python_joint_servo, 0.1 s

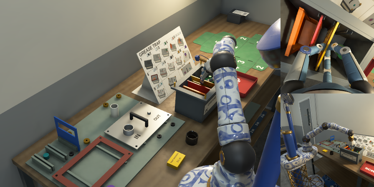R joints 47 53 -28 61 46 69 13, 443 -508 151, 36 5 -93, -5 -100 -7, 1, tips 0 -12 146, 6 3 146, -5 3 144. Torso joints 577. Base. Camera -133 763 1057, 50 -64 -59, -79 -61 -1
arm.servo_j([0.816, 0.918, -0.494, 1.067, 0.802, 1.206, 0.233])
arm.gripper.move(0.001)
arm.move_thumb(0.000, -0.012, 0.146)
arm.move_index(0.006, 0.003, 0.146)
arm.move_middle(-0.005, 0.003, 0.144)
torso.move(0.577)
base.move(0.000, 0.000, 0.000)

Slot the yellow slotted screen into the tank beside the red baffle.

arm.servo_j([0.816, 0.921, -0.492, 1.072, 0.803, 1.198, 0.230])
arm.gripper.move(0.002)
arm.move_thumb(-0.001, 0.004, 0.138)
arm.move_index(-0.005, -0.008, 0.138)
arm.move_middle(0.009, -0.011, 0.131)
